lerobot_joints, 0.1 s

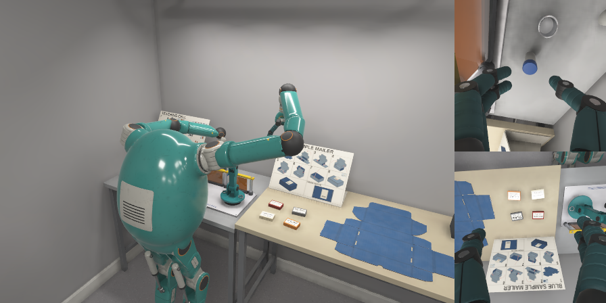R joints 108 109 -66 109 119 -113 -60, 306 -426 447, -1 1 -100, 0 100 1, 126, tips 0 -75 146, 12 74 147, -12 74 147. L joints 90 26 -84 55 -84 68 60, 582 29 86, 4 -16 -99, 97 26 0, 54, tips 0 36 146, 12 -35 147, -12 -35 147. Torso joints 477. Base. Camera -992 -867 985, 80 45 -40, 49 -87 1
{"right_j1.pos": 107.7, "right_j2.pos": 109.5, "right_j3.pos": -66.0, "right_j4.pos": 108.7, "right_j5.pos": 118.8, "right_j6.pos": -113.2, "right_j7.pos": -59.9, "right_grip.pos": 100, "right_thumb_x.pos": 0.0, "right_thumb_y.pos": -74.9, "right_thumb_z.pos": 145.6, "right_index_x.pos": 11.5, "right_index_y.pos": 73.7, "right_index_z.pos": 146.7, "right_middle_x.pos": -11.5, "right_middle_y.pos": 73.7, "right_middle_z.pos": 146.7, "left_j1.pos": 89.6, "left_j2.pos": 26.1, "left_j3.pos": -83.8, "left_j4.pos": 55.0, "left_j5.pos": -84.4, "left_j6.pos": 67.5, "left_j7.pos": 60.4, "left_grip.pos": 43, "left_thumb_x.pos": 0.0, "left_thumb_y.pos": 36.1, "left_thumb_z.pos": 145.5, "left_index_x.pos": 11.5, "left_index_y.pos": -34.5, "left_index_z.pos": 146.7, "left_middle_x.pos": -11.5, "left_middle_y.pos": -34.9, "left_middle_z.pos": 146.8, "t1.pos": 477.0, "forward.pos": 0.0, "left.pos": 0.0, "turn_left.pos": 0.0}

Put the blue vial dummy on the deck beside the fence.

{"right_j1.pos": 107.6, "right_j2.pos": 109.5, "right_j3.pos": -66.0, "right_j4.pos": 108.7, "right_j5.pos": 118.8, "right_j6.pos": -113.2, "right_j7.pos": -59.9, "right_grip.pos": 100, "right_thumb_x.pos": 0.0, "right_thumb_y.pos": -74.9, "right_thumb_z.pos": 145.6, "right_index_x.pos": 11.5, "right_index_y.pos": 73.6, "right_index_z.pos": 146.8, "right_middle_x.pos": -11.5, "right_middle_y.pos": 73.6, "right_middle_z.pos": 146.8, "left_j1.pos": 89.4, "left_j2.pos": 25.8, "left_j3.pos": -83.9, "left_j4.pos": 54.8, "left_j5.pos": -84.6, "left_j6.pos": 67.2, "left_j7.pos": 60.4, "left_grip.pos": 43, "left_thumb_x.pos": 0.0, "left_thumb_y.pos": 36.2, "left_thumb_z.pos": 145.5, "left_index_x.pos": 11.5, "left_index_y.pos": -35.3, "left_index_z.pos": 146.6, "left_middle_x.pos": -11.5, "left_middle_y.pos": -35.0, "left_middle_z.pos": 146.7, "t1.pos": 477.0, "forward.pos": 0.0, "left.pos": 0.0, "turn_left.pos": 0.0}
